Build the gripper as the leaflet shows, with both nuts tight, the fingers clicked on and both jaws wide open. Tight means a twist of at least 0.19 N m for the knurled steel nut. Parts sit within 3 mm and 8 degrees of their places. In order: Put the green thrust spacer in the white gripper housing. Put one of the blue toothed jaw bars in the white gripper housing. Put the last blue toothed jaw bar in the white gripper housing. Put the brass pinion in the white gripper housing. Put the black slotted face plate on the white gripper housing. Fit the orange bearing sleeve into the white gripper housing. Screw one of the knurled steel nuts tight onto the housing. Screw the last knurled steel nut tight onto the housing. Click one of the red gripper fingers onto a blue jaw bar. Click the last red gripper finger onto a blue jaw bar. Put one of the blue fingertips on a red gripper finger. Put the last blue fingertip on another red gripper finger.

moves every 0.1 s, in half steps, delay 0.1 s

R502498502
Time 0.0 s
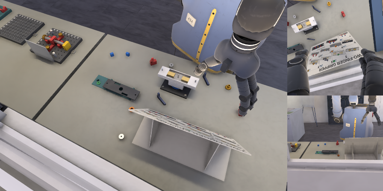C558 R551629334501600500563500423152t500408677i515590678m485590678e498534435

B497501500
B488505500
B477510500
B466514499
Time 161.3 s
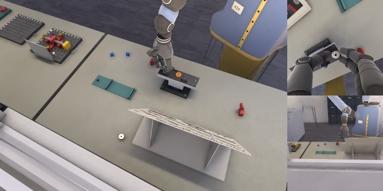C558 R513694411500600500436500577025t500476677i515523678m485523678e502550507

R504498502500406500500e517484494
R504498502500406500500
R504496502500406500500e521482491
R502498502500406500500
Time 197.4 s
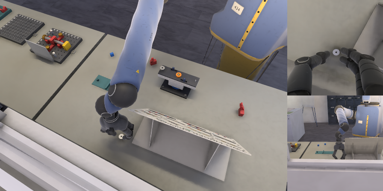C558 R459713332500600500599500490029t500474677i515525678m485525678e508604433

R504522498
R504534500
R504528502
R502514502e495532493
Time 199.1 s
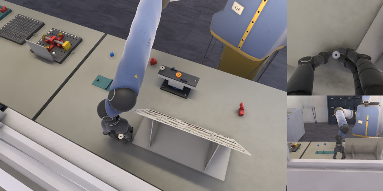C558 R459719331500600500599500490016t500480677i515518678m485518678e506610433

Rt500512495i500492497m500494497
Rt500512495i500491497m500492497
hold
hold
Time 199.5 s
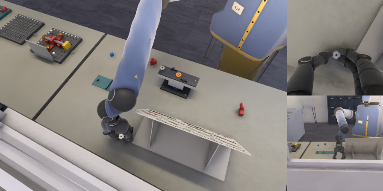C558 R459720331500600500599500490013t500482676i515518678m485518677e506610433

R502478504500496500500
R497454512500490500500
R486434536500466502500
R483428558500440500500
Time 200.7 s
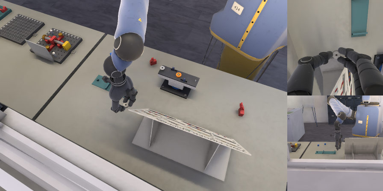C558 R470693360499600499554501584013t500482676i515518678m485518677e496577467

R578474545502428500500
R580476543502428498500
R579480541504426498500
R577482537502426500500
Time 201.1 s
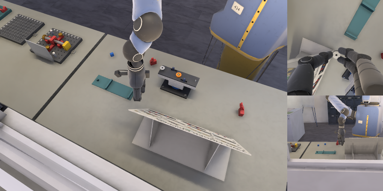C558 R488687372499600499493501600013t500482676i515518678m485518677e499563480

R577486533502428498500e523460521
R577488535502428498500
R578488533502426500500
R578490531502426500500
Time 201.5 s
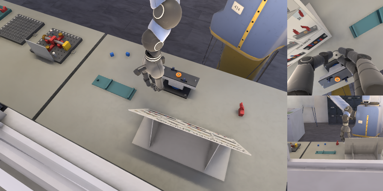C558 R502685379499600500447500585013t500482676i515518678m485518677e503556485

R580492529502428498500
R578494529502428498500e527470509
R578496527502428500500e533468506
R582498526502428500500e531472504
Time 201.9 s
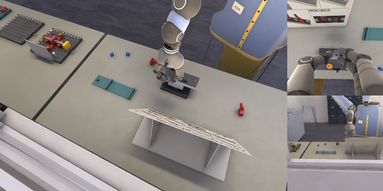C558 R521683387499600500407499536013t500482676i515518678m485518677e512546488

R582500526502426498500e527476503
R580502525502428498500e526478501
R575508521502434498500e523484493
R568512516500440498500t500509497i500490497
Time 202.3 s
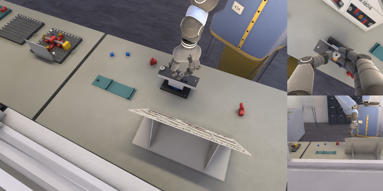C558 R536684392499600500401499488013t500482676i515518678m485518677e518541489

R556516509500452500500
R541520505500464500500
R527522503502476498500
R516520500500488498500
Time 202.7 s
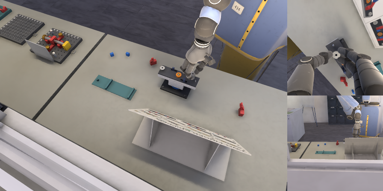C558 R549688394499600500413499450013t500482676i515517678m485517677e522540485

R508512499500494500500
R504504502500498500500
hold
hold
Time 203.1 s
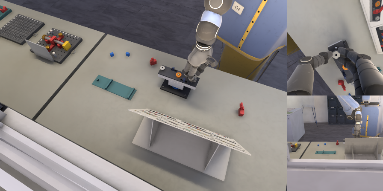C558 R550691394500600500416500446013t500482676i515517678m485517677e521540483

hold
hold
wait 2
R505498495
R509500491
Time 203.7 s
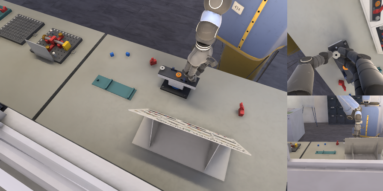C558 R550691395500600500415500447013t500482676i515517678m485517677e521540484

R509502491498500500500
R509502491
R507500491498500502500
R507500491498500502500
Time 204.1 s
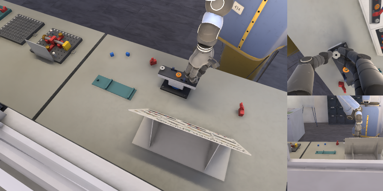C558 R552692392500600499415499447013t500482676i515517678m485517677e522541481

R505504493498500500500e499502494
R504508498
R504510500
R504510500
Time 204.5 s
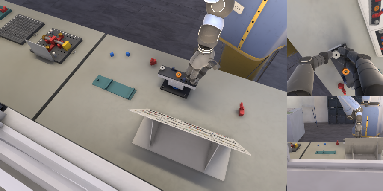C558 R552694391500600498415499447013t500482676i515517678m485517677e522542480

R502506500
hold
hold
R504502500502528500500
R504502498504560498500
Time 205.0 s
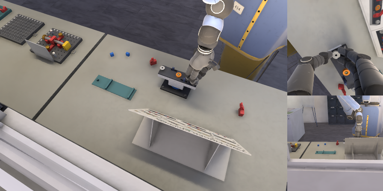C558 R552694391500600498415499447013t500482676i515517678m485517677e522542479

R502502498502580498500e479522492
R502502498500590500500
R504502498500596500500
R502502498500598500500e471528495
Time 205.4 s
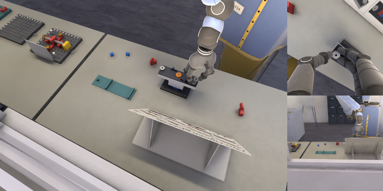C558 R552694391500600500400500508013t500482676i515516678m485517677e516547479

R502502498500598500500
R502502500500598500500e473526495
R500502500500598500500
R500502500500598500500
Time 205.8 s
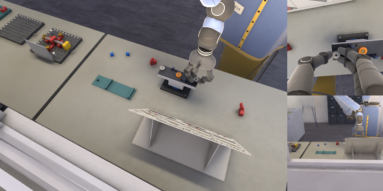C558 R552694390500600500432500574013t500481676i515516678m485517677e511552478

R500502500498598500500e476526499
R500502500498598500500
R500502500500596500500
R500502500500598500500e477528497
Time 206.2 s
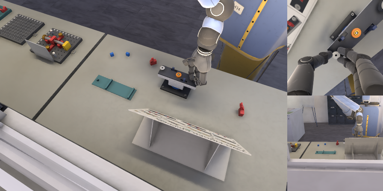C558 R552694390500600499499501600013t500481676i515516678m485517677e505557478

R500502502500598500500
R500502502500598500500e478526499
R500502502500598500500
R500502502500596500500e478526499
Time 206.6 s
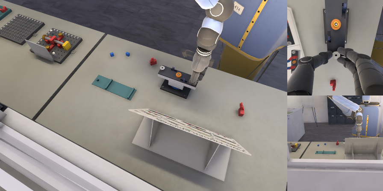C558 R551694390500600500567500574013t500481676i515516678m485517677e501562478

R500502502498596500500
R502502504498598500500e480526500
R502502504500598500500
R502502502500598500500e482524498
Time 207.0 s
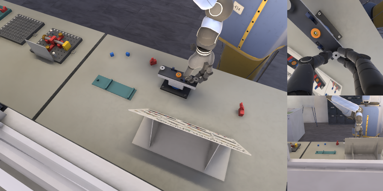C558 R551694391500600499599500510013t500481676i515516678m485517677e497567478

R502502502500598500500
R502502504500596500500e482524498
R502502502500594500500
R504502502500592500500e486524498
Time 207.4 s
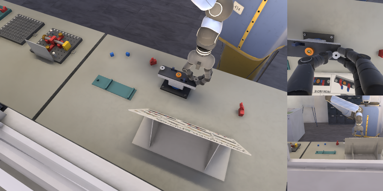C558 R551694391500600500581500441013t500482676i515516678m485517677e494571478

R504502502498594500500
R504502502498594500500e486522498
R504502502500594500500
R504502500500590500500t500507497i500494497m500496499
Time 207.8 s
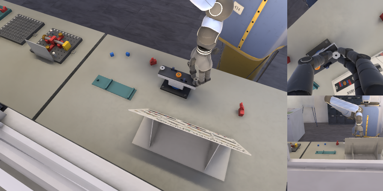C558 R552694392500600500523500403013t500482676i515516678m485517677e492575477

R504502500500582500500t500502499i500498499m500499499e490520497
R502502500500566500500t500499500i500501500m500501500
R502500500500536500500t500498500i500502500m500502500
R502500500500512500500t500497500i500504500m500503500
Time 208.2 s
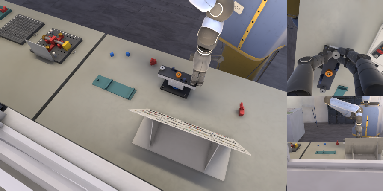C558 R552695392500600500470500405016t500480676i515517677m485518677e490578477

R502500502t500497500m500504500
Ri500503500m500502500
R502498500500494500500
R502496498500470500500t500498500
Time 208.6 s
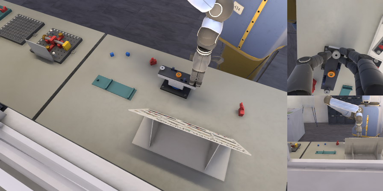C558 R552695392500600500467500405021t500478676i515521677m485521677e490578477

R502494498500444502500e506486503
R502494500500422502500i500501500
R502496500502410500500m500501500e509484505
R500498500502406500500m500501501
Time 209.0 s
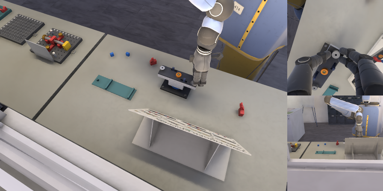C558 R552694392500600500506500400023t500476676i515522678m485521677e491576477

R500498498500406502500e509482505
R502498498500406500500m500501501
R504498498500406500500e510482503
R502498500500406502500
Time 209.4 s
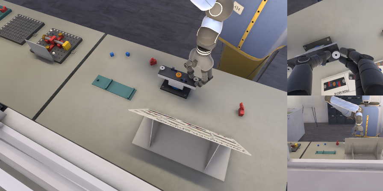C558 R551694391500600500577500436025t500476676i515522678m485523678e495570478

R502498500500406502500
R502498498502406500500e512484501
R502498498502406500500
R504496498500406500500e516480502
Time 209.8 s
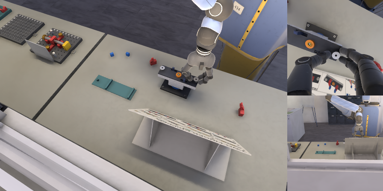C558 R551694391500600500600500502025t500476676i515522678m485523678e498566478

R504498498500406502500
R504498498500406502500
R506498499500406500500e514482500
R504498500500406500500
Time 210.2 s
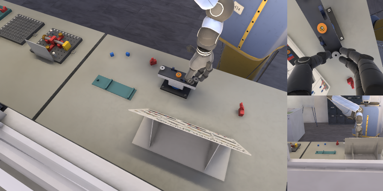C558 R551694391500600500579500561025t500476676i515522678m485523678e501563478

R504496500500406500500e518480502
R504498500502404500500
R506498497500404500500
R504498500500406502500e518480500
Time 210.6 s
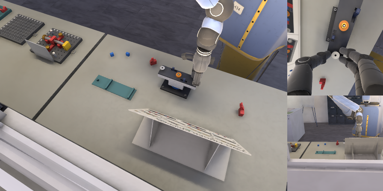C558 R552694390500600500509500600025t500476676i515522678m485523678e506557478

R504498502500406502500
R506496501500406500500e520480502
R504498502502406500500
R504498502500406500500
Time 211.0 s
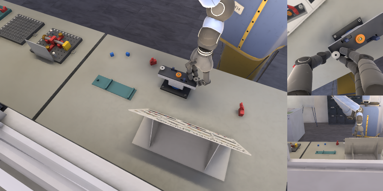C558 R552694391500600500441500581025t500476676i515522678m485523678e511551478

R502498500500406500500e520480502
R502498502500406500500
R504498502500406502500
R504498502502406502500e524482497
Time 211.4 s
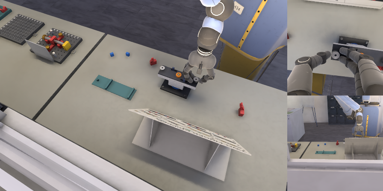C558 R552694391500600500405500530025t500476676i515522678m485523678e515548479

R504498502502406500500
R502498502500406500500e524480501
R502498502500410500500t500504501i500496501m500495500
R502498502500420500500
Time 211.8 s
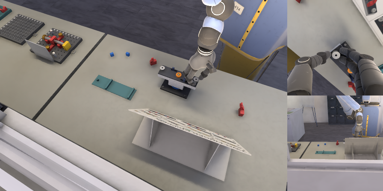C558 R552694391500600500412500452024t500476676i515522678m485523678e522542478

R502498502500438500500t500504500i500496500m500494500
R502498500500468500500t500506500i500494500m500494500
Rt500506500i500499500m500500499
R504498500t500502499i500498499m500498499
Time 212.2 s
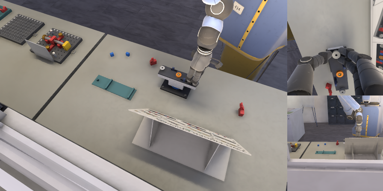C558 R552694392500600500436500423016t500480677i515519679m485518679e524541479

Rt500506497i500495498m500494498
R502500500500510500500t500509495i500491496m500490496
R504498498500534500500t500508496i500493497m500492497e496506497
R504498498500558500500t500507497i500494498
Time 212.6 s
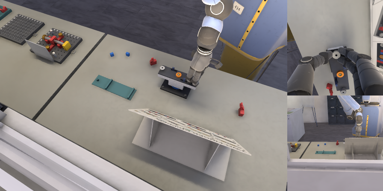C558 R552695392500600500427500431013t500481676i515517678m485517678e523541479

R504498498500578500500t500508497i500494498
R504498498500590500500t500510496i500493497m500492497
R504496498500594500500t500511496i500492497m500491497e475522497
R504498498500596500500
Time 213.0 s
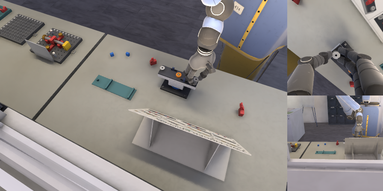C558 R552695391500600500401500489013t500481676i515517677m485516678e518545478

R504498498498596500500
R502496498498594500500e476522499
R502496498500594500500
R502498498500594500500
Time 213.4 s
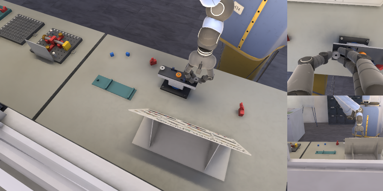C558 R552695391500600500414500551013t500481676i515517678m485516678e514549478

R500498498500594500500e476524499
R500496500500594500500
R500498500500594500500
R500498500500594500500e478524499
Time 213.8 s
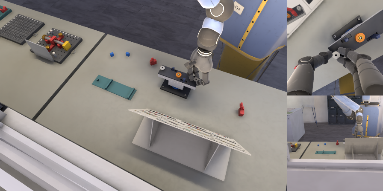C558 R552695390501600500478500597013t500481676i515517677m485516678e507556478

R500496500500594502500
R500498500500594502500
R500498502498594500500e478524501
R500496502498594500500
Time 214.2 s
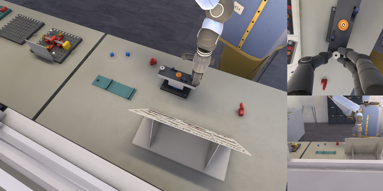C558 R551695390500600500548500588013t500481676i515517677m485516678e503560478

R500498502500594500500e482522500
R500498502500594500500
R500496502500594500500
R502498502500596500500e482522498
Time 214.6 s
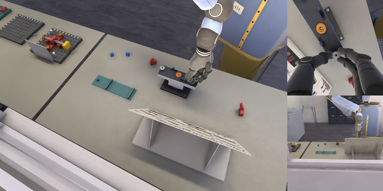C558 R551695391500600500594500534013t500481676i515517677m485516678e498565479

R502498504500596500500
R502498504500594500500e486520500
R502498504500594500500
R504496503500594500500
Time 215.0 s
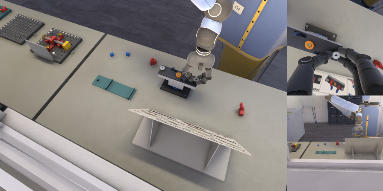C558 R551695391500600500596500471013t500482676i515517678m485517678e496568479

R504498502500594500500e486520498
R504498502500594500500
R504496502500594500500
R504498502500594500500e488520497
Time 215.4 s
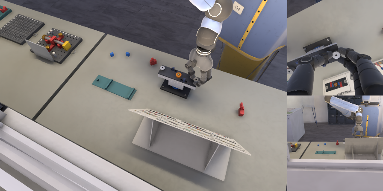C558 R551695392500600500545500411013t500482676i515517678m485517678e492574478

R506498501500594500500
R506498499500590500500t500507497i500495498m500495498
R504498500500578500500t500501500i500499500m500499500e492516499
R504498500500558500500t500499500i500501500m500501500
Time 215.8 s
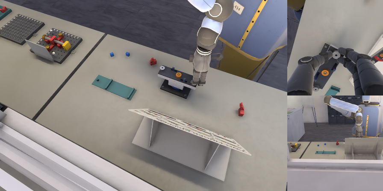C558 R552695392501600500480500402014t500481676i515518678m485517678e490578477

R504498500500530502500t500498500i500502500m500503500
Rt500497500i500504500m500504500
Rt500497500
Rt500497500i500503500
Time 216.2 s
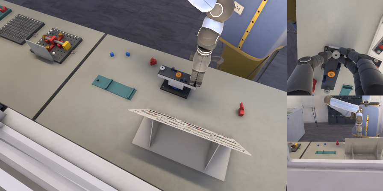C558 R552695392500600500467500406019t500479677i515521678m485520678e490578477

Rt500497500i500501500
hold
Rt500499500
R504498498
Rt500501500
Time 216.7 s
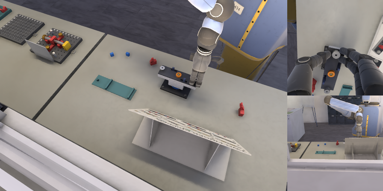C558 R552695392500600500467500405024t500476677i515523678m485522678e490578476

Rm500501500
hold
R502498500500498500500
R502498500500478500500
R502498500500452500500
